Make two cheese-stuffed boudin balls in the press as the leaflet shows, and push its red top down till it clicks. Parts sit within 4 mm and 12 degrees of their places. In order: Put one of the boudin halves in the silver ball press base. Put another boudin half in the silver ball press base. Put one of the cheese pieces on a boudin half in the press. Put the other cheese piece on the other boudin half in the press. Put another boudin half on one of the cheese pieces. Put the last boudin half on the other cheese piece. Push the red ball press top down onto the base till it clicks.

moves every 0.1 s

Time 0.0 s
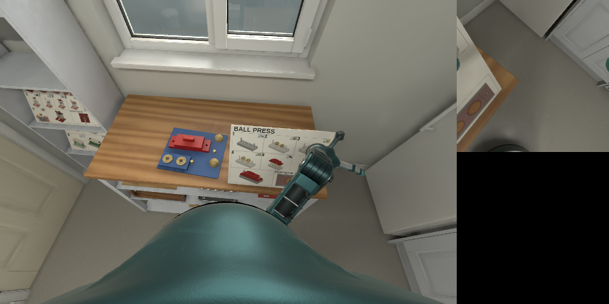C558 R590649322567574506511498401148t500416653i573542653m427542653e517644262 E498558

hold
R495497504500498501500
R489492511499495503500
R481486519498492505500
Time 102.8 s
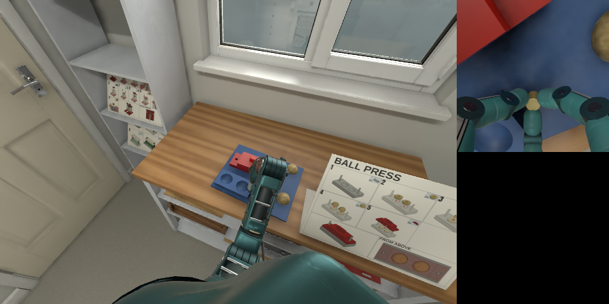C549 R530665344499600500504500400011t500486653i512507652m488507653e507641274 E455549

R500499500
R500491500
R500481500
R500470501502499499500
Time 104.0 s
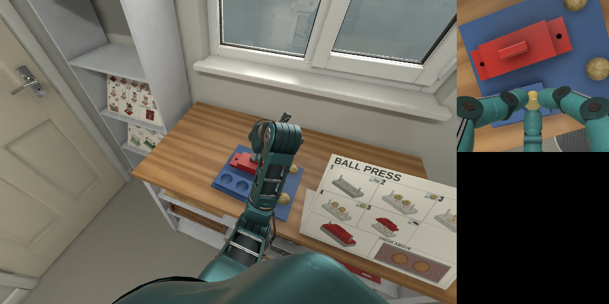C549 R529620353509595530528527408011t500486652i512507652m488507653e516627291 E455549

R500450515510488494500
R500452515510488495500
R500455514509489495500
R500464511506491495500
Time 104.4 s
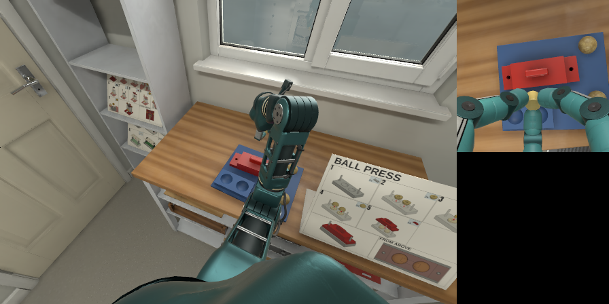C549 R529598360510589545546536419011t500486652i512507652m488507653e521616300 E455549

R500476508504494497500
R500488504503497499500
R500496501
hold
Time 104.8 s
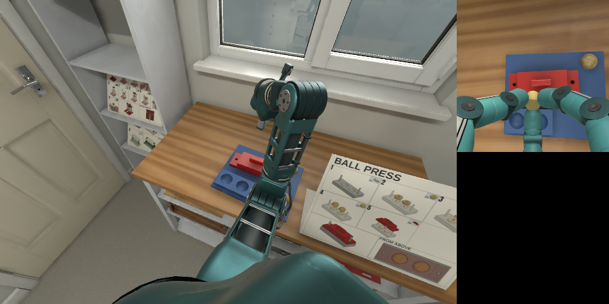C549 R529591363510586549552538423011t500486652i512507652m488507653e523611302 E455549

hold
hold
B498500502
B494500505
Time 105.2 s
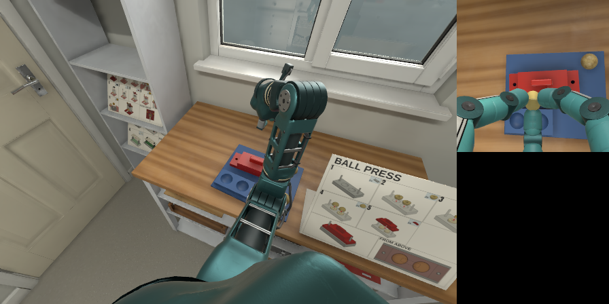C549 R529592362510586549552538423011t500486652i512507652m488507653e523611302 E455549

B489500508
B485500512
B480500515
B476500519
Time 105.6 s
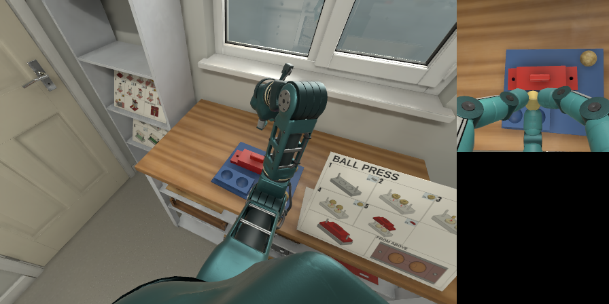C549 R529592362510586549552538423011t500486652i512507652m488507653e523611303 E455549

B472499522
R500500499 B468499526
B464499527
R500499499 B460499529
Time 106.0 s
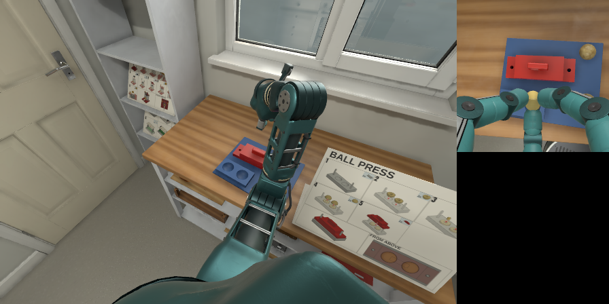C549 R529592362510586549552538423011t500486652i512507652m488507653e523611303 E455549

B456499533
B453498537
R500500500 B450498540
B446498540
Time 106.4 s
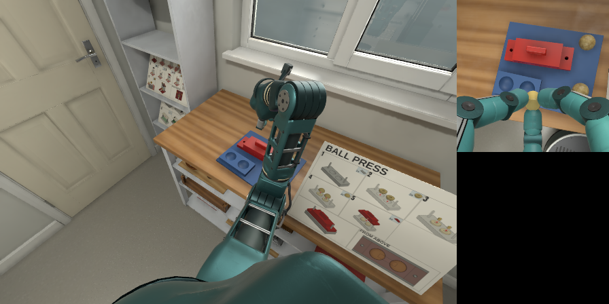C549 R529591363510586550552538423011t500486652i512507652m488507653e523611302 E455549

B443498543
B441497546
B438497548
B436497548
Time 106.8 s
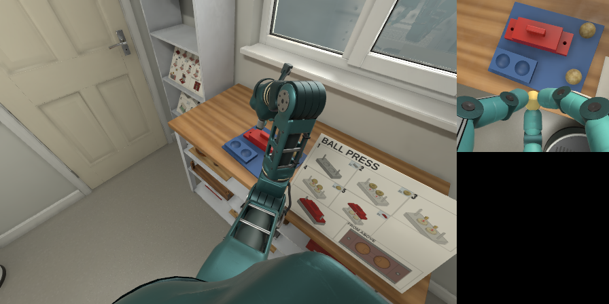C549 R529591363510586550552538423011t500486652i512507652m488507653e522611305 E455549

B433497551
R501500500500499500500t500503499i496497498m504496497 B431496553
B430496554
R501499499500500500500 B429496554
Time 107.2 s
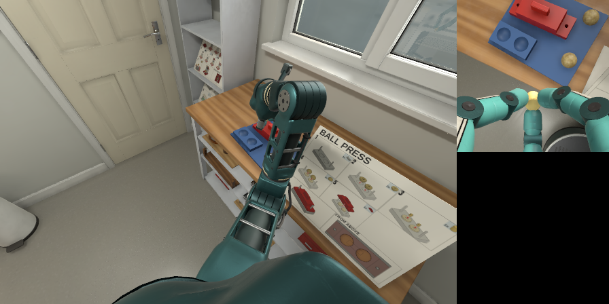C549 R529591363510586550553538424011t500486652i512507652m488507652e523611303 E455549

R500500500 B427496555
B427496555
B426496556
B426496557
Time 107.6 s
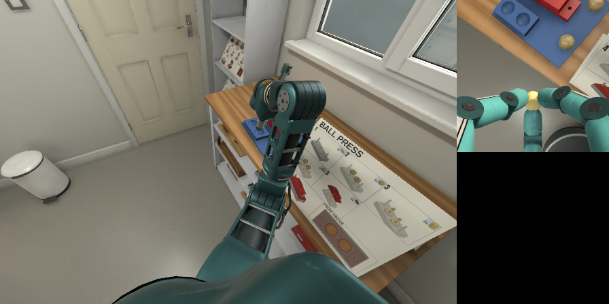C549 R529591363510586550552538424011t500486652i512507652m488507652e523611303 E455549

B426496557
B426496557
B426496556
Ri496497498m504497498 B427496556
